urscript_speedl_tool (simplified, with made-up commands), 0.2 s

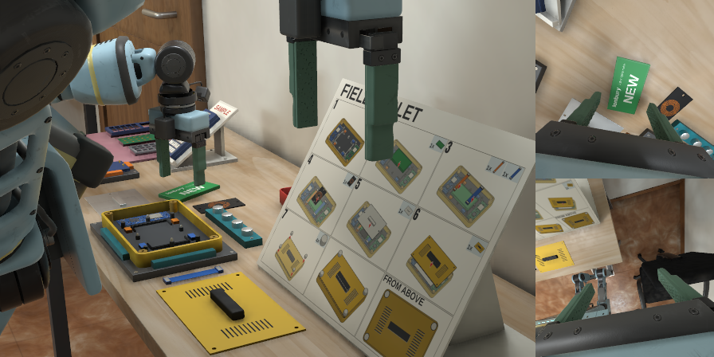R 52 182 696, 0 100 -1, 42 -1 -91, 110. L -174 483 1545, -1 100 1, 76 1 -66, 80. Base. Camera 1283, -1 31 95, 100 3 0

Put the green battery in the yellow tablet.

right: speedl(in_tool([0.000, 0.000, 0.000, 0.00, 0.00, 0.00]), a=5)
right: rq_move(0)
left: speedl(in_tool([-0.003, 0.000, 0.011, 0.00, 0.00, 0.00]), a=5)
left: rq_move(69)
set_base([0.000, 0.000, 0.00])
